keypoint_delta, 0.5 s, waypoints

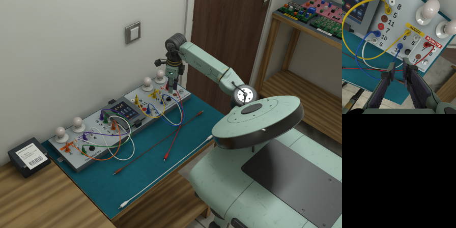R 53 1112 1295, -3 100 2, 26 -1 96, 18. Base. Camera 2112, 3 70 71, 100 -5 0

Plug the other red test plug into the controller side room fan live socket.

R495509399523501494482501494 B500500500
